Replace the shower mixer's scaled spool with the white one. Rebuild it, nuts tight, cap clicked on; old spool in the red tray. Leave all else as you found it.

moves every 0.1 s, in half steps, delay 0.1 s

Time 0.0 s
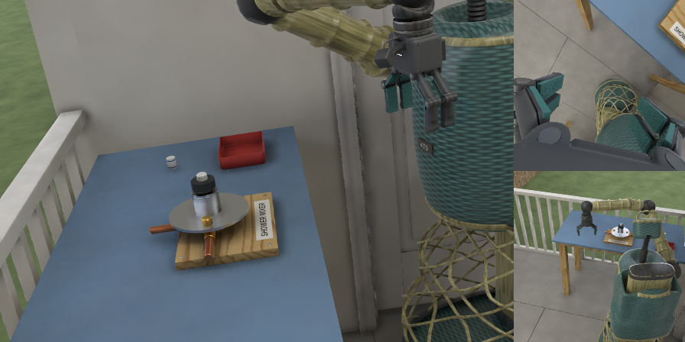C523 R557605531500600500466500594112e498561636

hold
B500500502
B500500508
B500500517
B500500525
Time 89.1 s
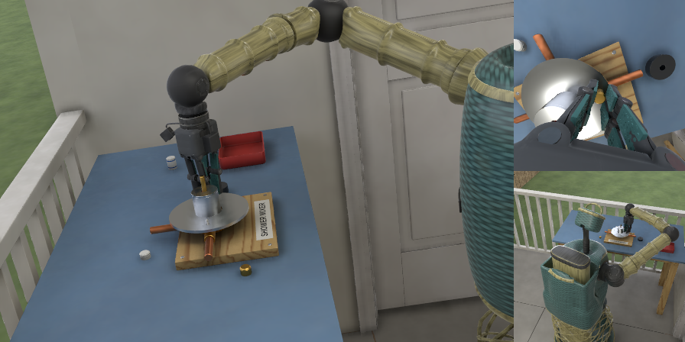C523 R453652597500600500553500585017e536588686

R500498500500394500500
R500498500500394500500
R500498500500396500500
R500498500500408500500
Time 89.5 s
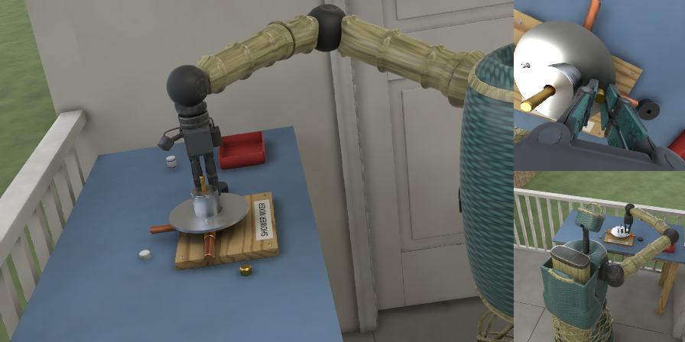C523 R453652597500600500467500595017e534596687

R500498500500444500500
R500500500500480500500
hold
hold
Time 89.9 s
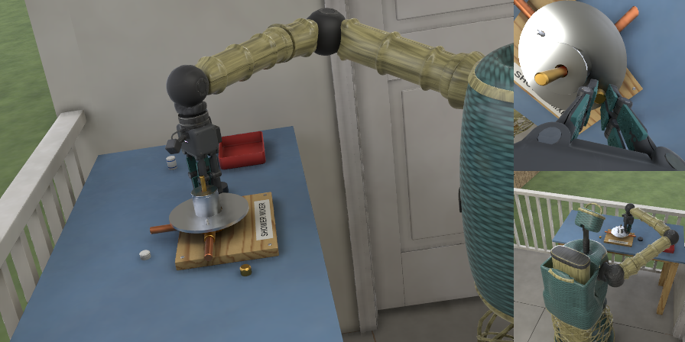C523 R453652597500600500445500583017e534597688

R500500500500500500510
R500500500500500500506
hold
hold
R500498500500510500500
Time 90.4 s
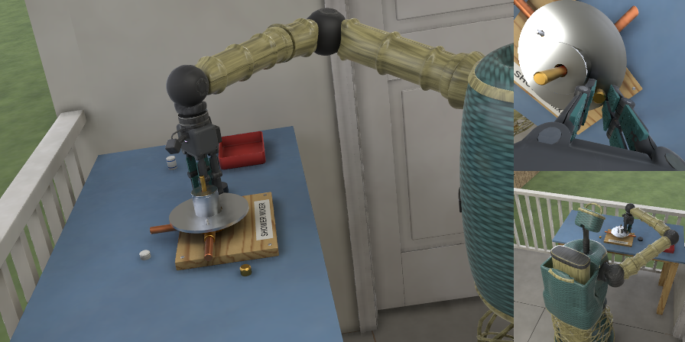C523 R453652597500600500445500583023e534597688

R500498500500546500500
R499500498500584500500e503486497
R501500497500602500500
R501500497500606500500
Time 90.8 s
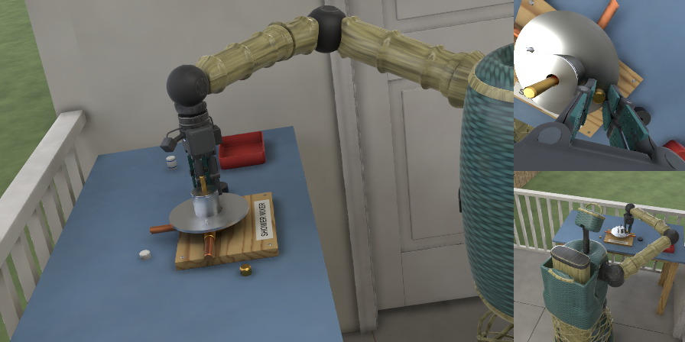C523 R453652597500600500475500597023e534595687

R500498500500606500500
R500498500500606500500e504478494
R499500498499606498500
R499498498499606498500
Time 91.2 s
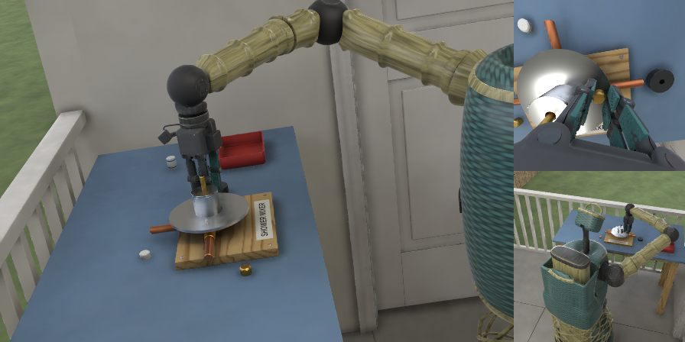C523 R453652597500600500551500586023e535590686

R502498499500608500500
R502498499500608500500
R500498500500606500500
R498500501500606500500e506474492
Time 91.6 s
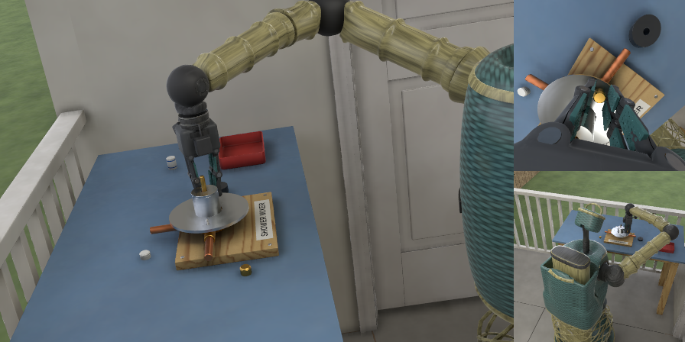C523 R453652597500600500599500514023e537582684

R500500500500608500500
R502498499500606500500
R501498497500606500500
R499500498500606500500
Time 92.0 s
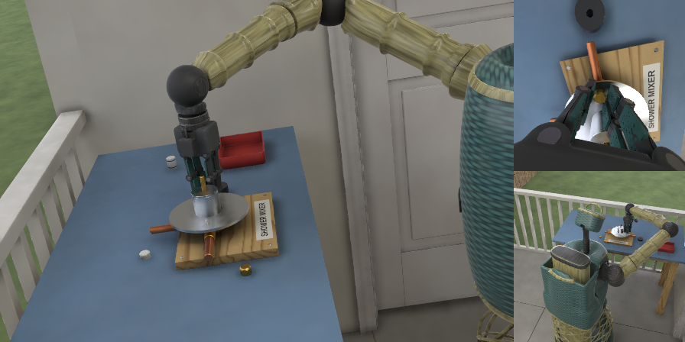C523 R453652597500600500579500439023e538575681

R499500498500608500500
R500498500500608500500
R502498499500606500500
R499498498500606500500
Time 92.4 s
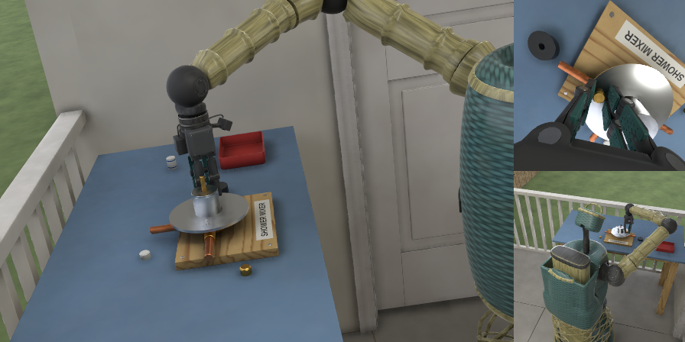C523 R453652597500600500511500401023e540567677

R499500498500608500500
R500500500500608500500e509464476
R502498499500610500500
R500498500500612500500
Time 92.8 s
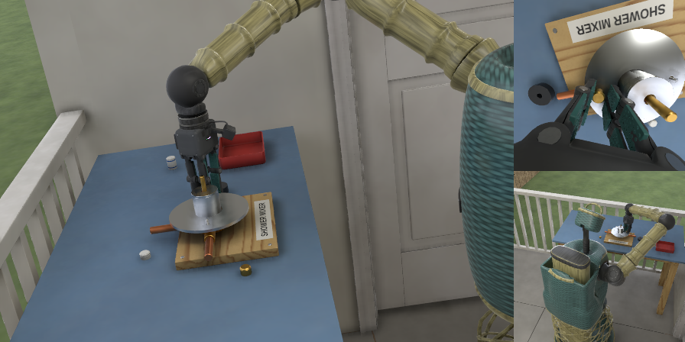C523 R453652597500600500436500423023e542558671

R499498498500604500500
R499498498500566500500
R500500500500524500500
hold
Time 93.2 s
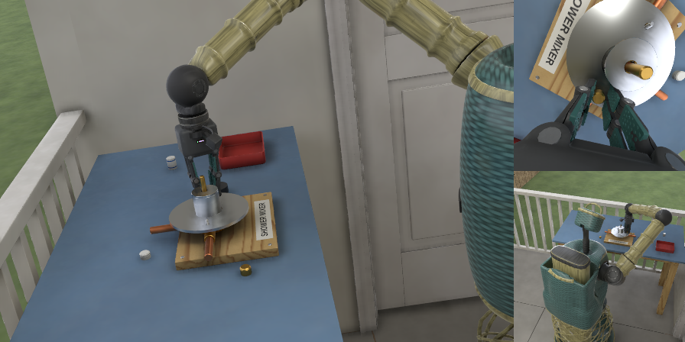C523 R453652597500600500404500474023e544552665

hold
hold
hold
R500500500500500500477
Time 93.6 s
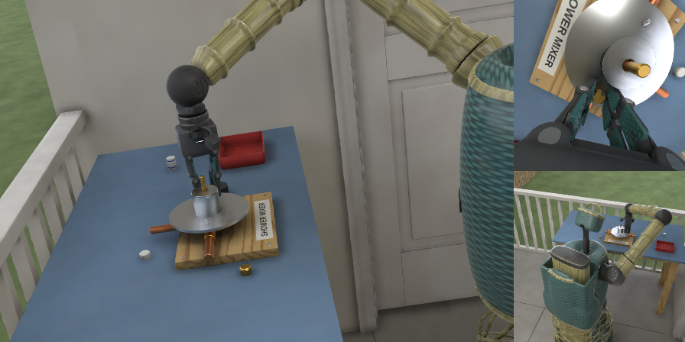C523 R453652597500600500404500474023e544552665

hold
hold
hold
R499498498500474500500
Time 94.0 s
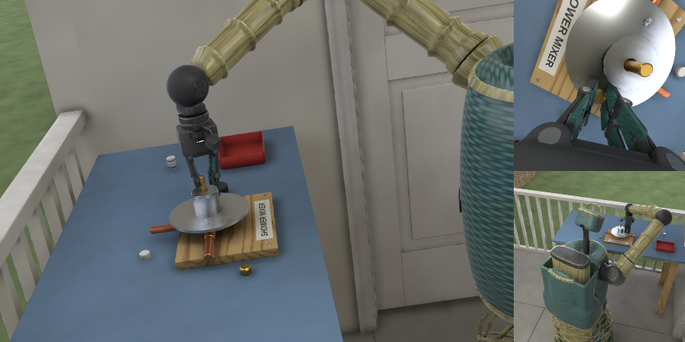C523 R453652598500600500404500474017e544552666

R499498498500430500500
R499498498500400500500
R499498498500388500500
R499498498498388501500
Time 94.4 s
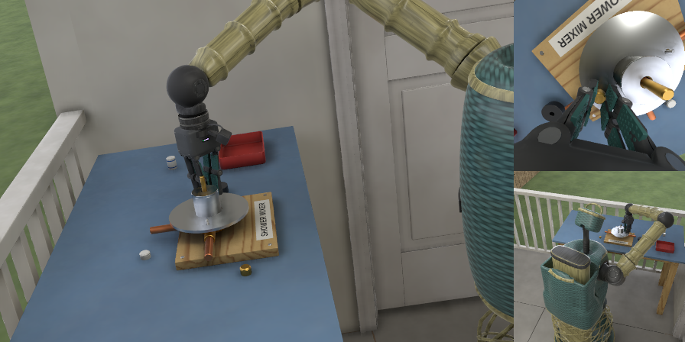C523 R454652597500600501439501421017e542560672

R499498498498390501500
R499498498498392501500
R499498498498392501500
R499498498498392501500
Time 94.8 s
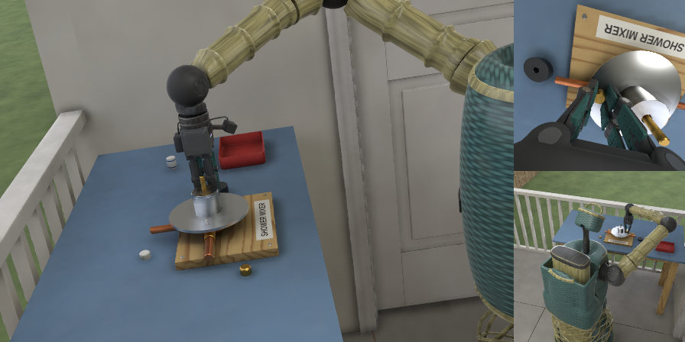C523 R454652597500600500505500400017e540567676

R499498498500392500500
R499498498500392500500
R499498498498394501500
R499498498498394501500
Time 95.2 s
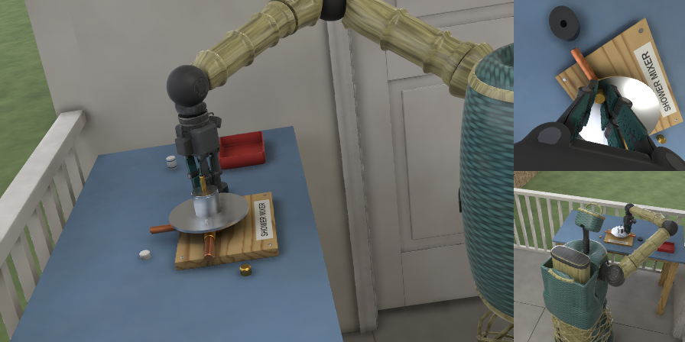C523 R453652597500600500581500442017e538576682

R499498498498392501500
R499498498500392500500
R499498498500394500500
R499498498500394500500e492538513
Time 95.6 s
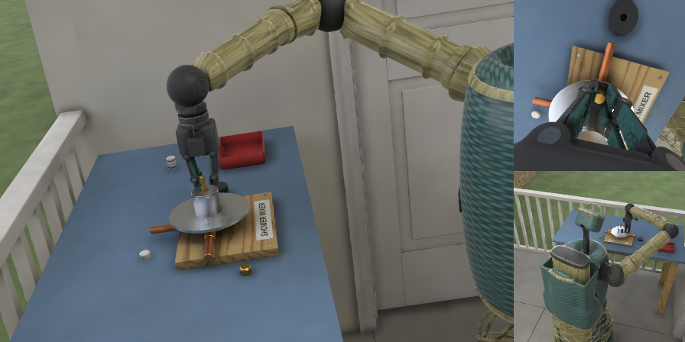C523 R453652597500600500598500517017e537583684

R499498498498392501500
R499498498498392501500
R499498498500394500500
R499498498500394500500
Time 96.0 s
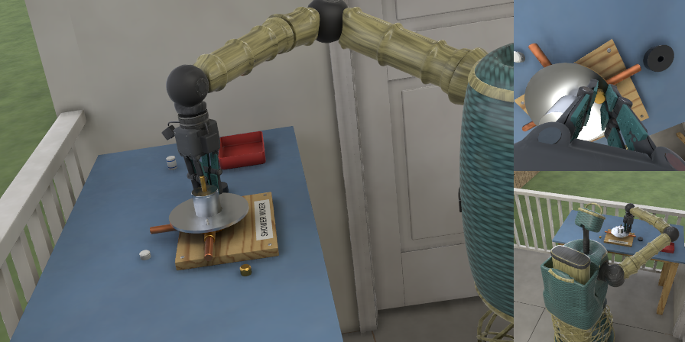C523 R453652597500600500556500583017e535590686

R500498500498394501500
R500498500500392500500
R500498500501394502500
R500498500498396501500e496528506
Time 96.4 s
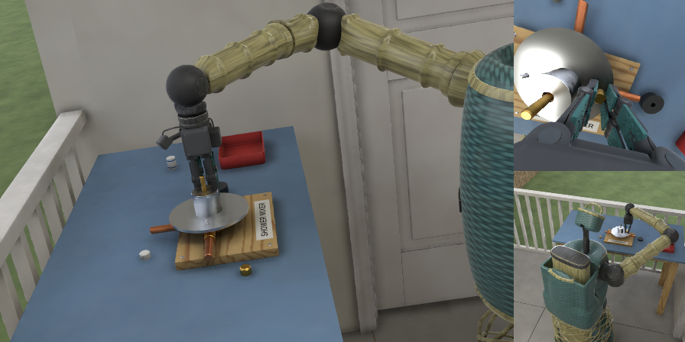C523 R453652597500600500480500598017e534595687

R500498500500416500500
R500498500500456500500
hold
hold
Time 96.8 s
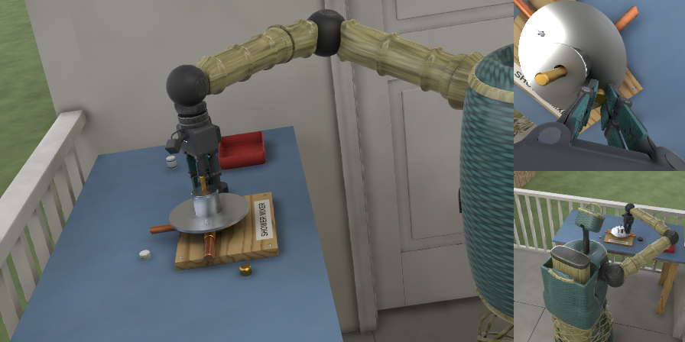C523 R453652597500600500445500583017e533598688

R500500500500502500510
R500500500500502500506
hold
hold
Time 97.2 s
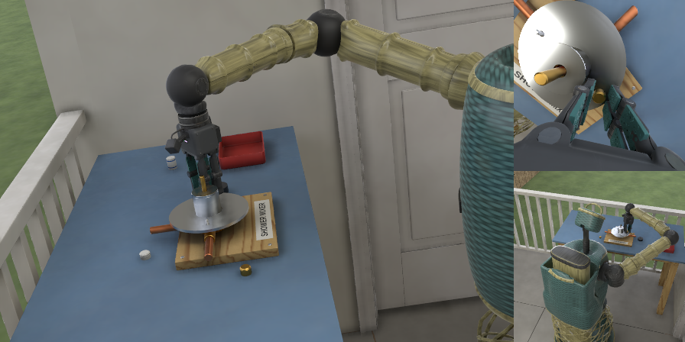C523 R453652597500600500445500584023e533598688

R499498498500504500500
R500498500500538500500
R502500499500576500500
R502500499500598500500
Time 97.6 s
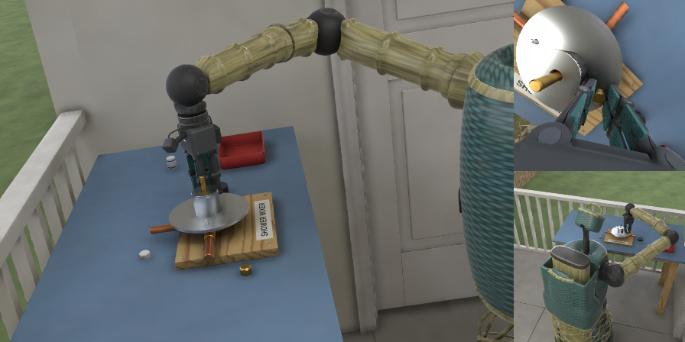C523 R453652597500600500463500593023e534597687

R499498498500606500500e505478496
R499500498500608500500
R500500500500606500500
R502498499500606500500
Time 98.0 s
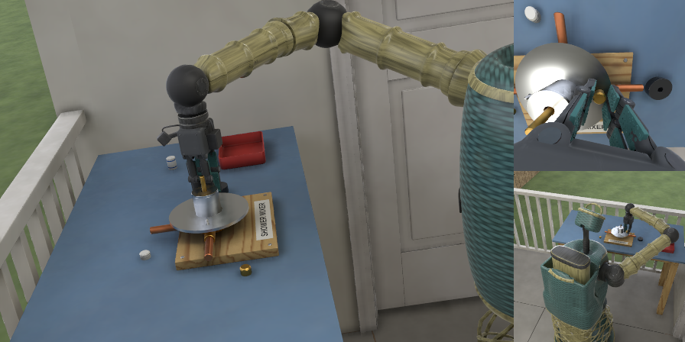C523 R453652597500600500547500588023e535590686

R501498497500606500500e504478494
R500498500500606500500
R498500501500608500500
R500498500500608500500
